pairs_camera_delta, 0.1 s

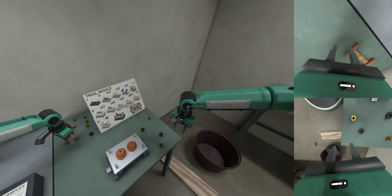R 187 181 573, 0 80 60, -79 -36 49, 44. L -483 266 610, 0 81 59, -94 -20 27, 41. Base. Camera 639, 0 -81 -59

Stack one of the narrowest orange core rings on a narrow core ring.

R: position x=+3 y=-1 z=+0 rotation rx=-0.2 ry=+0.2 rz=-0.2 | L: position x=-45 y=-16 z=+30 rotation rx=+0.0 ry=-5.9 rz=-3.8 | base forward=+0 left=+0 turn_left=+0.0
